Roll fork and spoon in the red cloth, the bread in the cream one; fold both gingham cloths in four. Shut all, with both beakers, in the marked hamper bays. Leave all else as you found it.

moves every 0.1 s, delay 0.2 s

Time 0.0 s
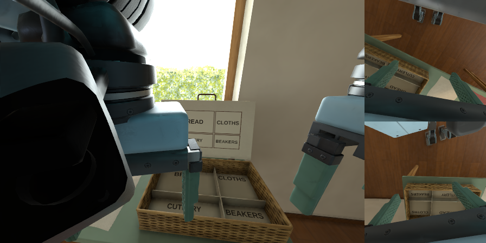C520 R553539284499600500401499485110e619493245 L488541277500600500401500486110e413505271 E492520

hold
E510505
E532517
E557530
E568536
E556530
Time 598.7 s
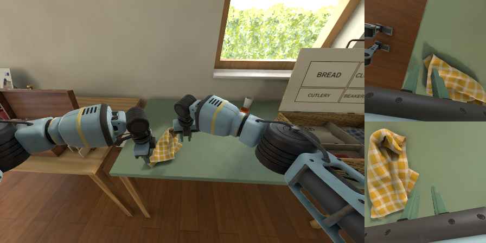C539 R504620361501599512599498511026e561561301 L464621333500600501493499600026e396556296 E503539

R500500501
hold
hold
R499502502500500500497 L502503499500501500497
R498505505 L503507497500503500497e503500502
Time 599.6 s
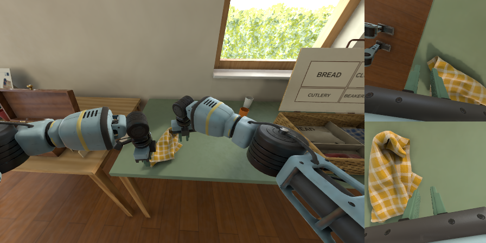C539 R502623363501599512599498513023e554562300 L465624330500600500494500600023e396557296 E503539

R496511509 L500516500
R496512507501500500500 L500515501
R497514504 L500511506
R499514502 L500506511
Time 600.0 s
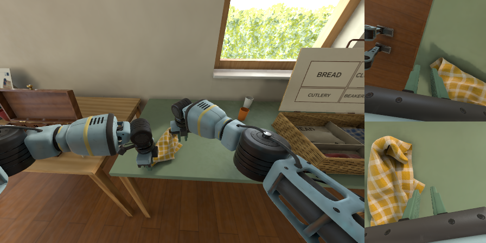C539 R500627367501599511599498513023e544564298 L466629329499600500497500600023e398560296 E503539

R499512500 L501503511
R499509500 L500502509
R499505500 L500501505
L500500502
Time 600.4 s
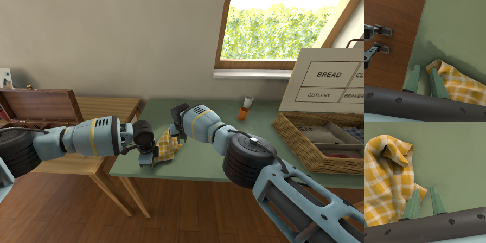C539 R499633368501599512599498513023e539566296 L466634333500600500497500600023e399562297 E503539

hold
hold
L500500500
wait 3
R500503500 L500503500500501500500
R500505500 L500505500
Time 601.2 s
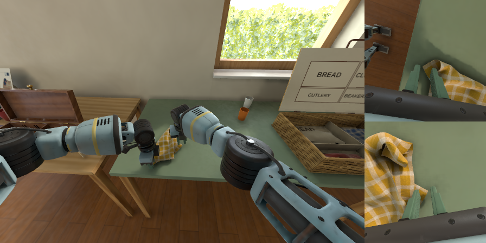C539 R499634368501599512599498513023e537567296 L466634334500600500497500600023e400562297 E503539

R500504500 L500506500
R500501500 L500506500499500499500
Re495498498
hold
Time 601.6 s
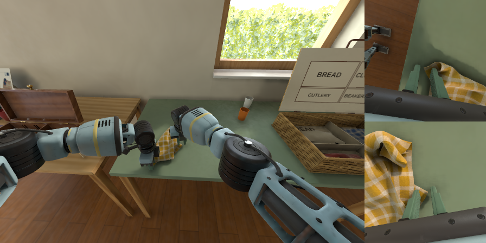C539 R499636368501599512599498513023e536567295 L466636334500600500498500600023e400563297 E503539

hold
hold
hold
hold
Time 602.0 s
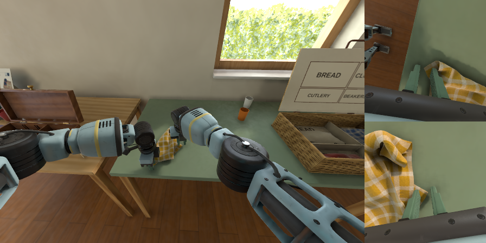C539 R499636368501599512599498513023e535567295 L466637334500600499498501600023e400564297 E503539

hold
R500501500 L500502500
R500503501 L500503500
R500504501 L500504499
R499503500500500500494 L500504499500501500494
R500503500
R498503499
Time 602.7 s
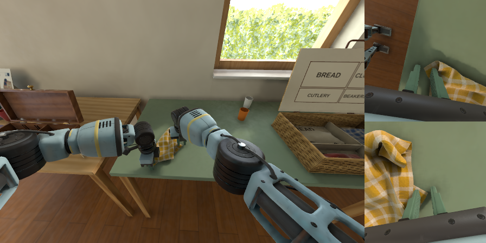C539 R499637369501599512599498513023e532567294 L466637335500600500498500600023e400564298 E503539

R500500500500500500500 L500500500500500500500
hold
hold
hold
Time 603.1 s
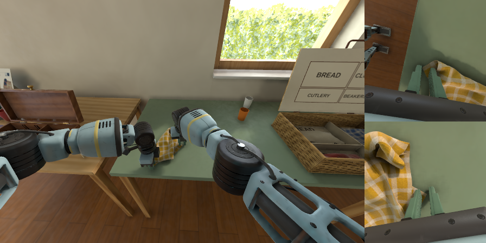C539 R500638369501599513599498512017e532567294 L466637335500600500498500600017e400564297 E503539

hold
R500498500500500500507e507500503 L500500500500500500507
R500497499 L500499500
R501495499 L500497500
R501495498500499500500 L501496499499499500500
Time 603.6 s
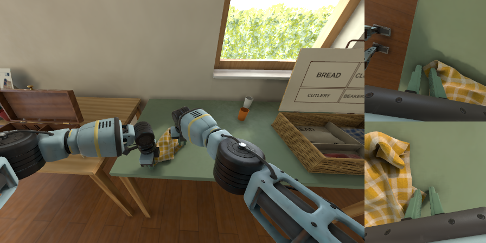C539 R500637369501599512599498512019e533567294 L466637335501600500498500600023e400564297 E503539

R500495498 L500497499
R500497498 L500498500
R500498499
hold
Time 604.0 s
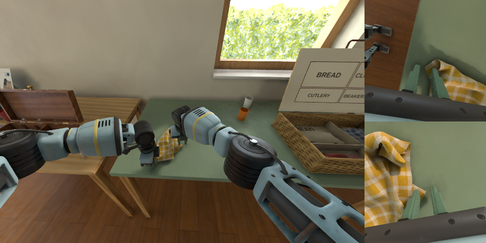C539 R500635368501599513599498513024e540567297 L466636334500600499497501600024e400564297 E503539

hold
hold
R500500499 L500500499
R501500497 L501500497 B502501500
R503500495 L503500495 B505502500
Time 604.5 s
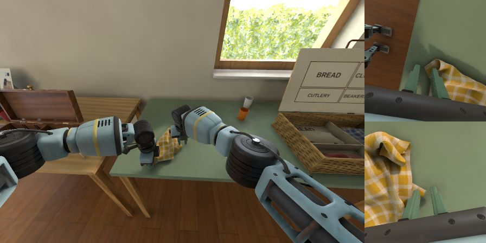C539 R500635368501599512599498513024e541567297 L466635334500600500497500600024e400564297 E503539

R504501493 L504501494 B507504500
R505502491 L504501492 B509505501
R505501489 L505500489 B511505501
R506499488 L506500487 B512506501
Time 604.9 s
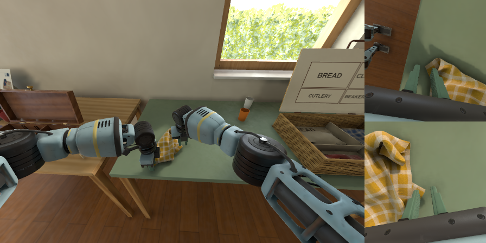C539 R501635366500599513599498513024e547568298 L467635332500600500497500600024e400564297 E503539

R507500487 L507500487 B513507501
R507500486 L506500487 B514507501
R506500486 L506500487 B514506501
R507500487 L507501487 B513506500
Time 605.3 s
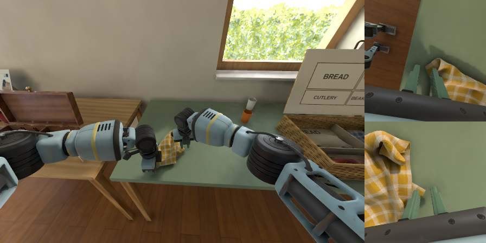C539 R504635361500599513599498513024e558569300 L470635327500600500497500600024e400564297 E503539

R507500488 L507500487 B511506500
R505500488e513497500 L506499488500501500500 B510506501
R503500490 L504500491 B509505501
R503500493 L503500493 B508503500
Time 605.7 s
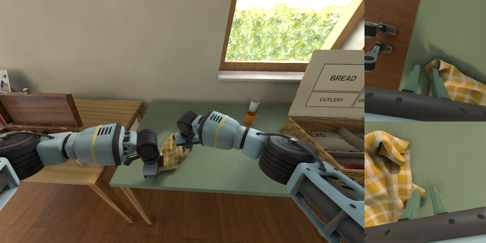C539 R507635355500599513599498513024e566569299 L472635321500600500497500600024e400565297 E503539

R503501495 L503500495 B505502500
hold
hold
R500499499
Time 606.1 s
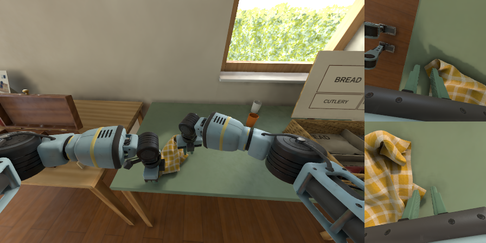C539 R508635352500599512599498513024e570569300 L474636318500600500498500600024e401566297 E503539

hold
hold
hold
hold
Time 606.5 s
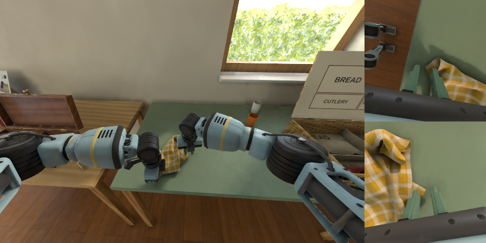C539 R508635352500599512599498513024e570569300 L474636318500600500498500600024e401566298 E503539

R497502500 L499500504
R495504501500501500500 L499501507
L499501505
hold
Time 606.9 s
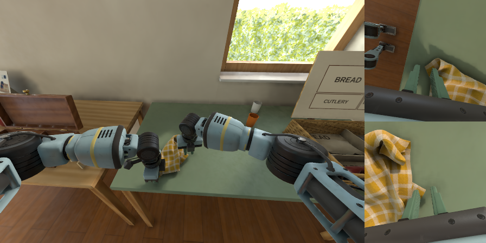C539 R508635352500599512599498513024e570569300 L474636319500600500498500600024e401566298 E503539

hold
L500500500
hold
hold
R500502500 L500502500
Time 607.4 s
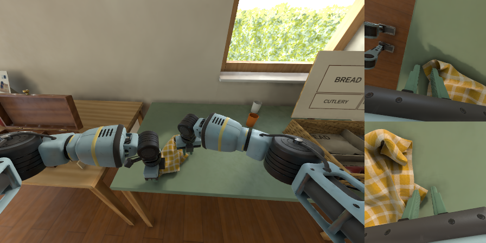C539 R507636352500599512599498512024e568570300 L474636320500600500498500600024e401566298 E503539

R500504500 L500503500501500501500
R500506500499500500500 L500504500
R500505500 L501503500
R500503500
L500501500
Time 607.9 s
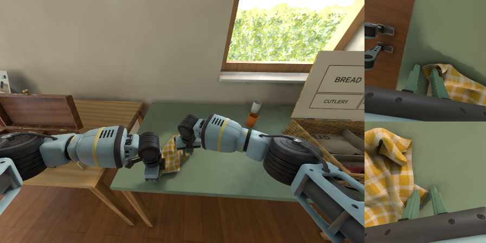C539 R507637352501599512599498512024e568570299 L474637320499600501498499600024e401566298 E503539

hold
hold
L500501500
R500502500 L500502500
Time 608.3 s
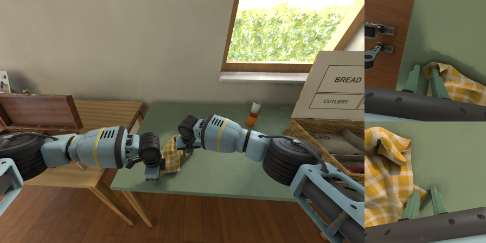C539 R507638352500599512599498512024e568571299 L474637320500600501498499600024e402566298 E503539

R500503500 L500503500
hold
R499503500500500500493 L500503500499500500493
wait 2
R501503501
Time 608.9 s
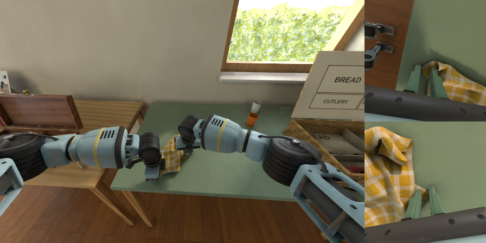C539 R507638352500599512599499512017e568571299 L474637321500600501498499600017e402566298 E503539

R501503501500500499493 L500503499499500500493
hold
L499504499
hold
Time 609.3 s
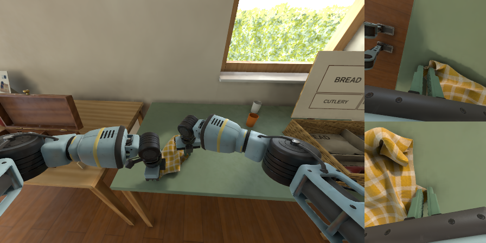C539 R507638352500599512599498512010e568571300 L474637321500600501498499600010e402566298 E503539

R501504500500500500495 L499503499500500501495
R501503500500500500495 L499504500499500501495
R502503501
L500503500
R501504501 L500503500500500500500
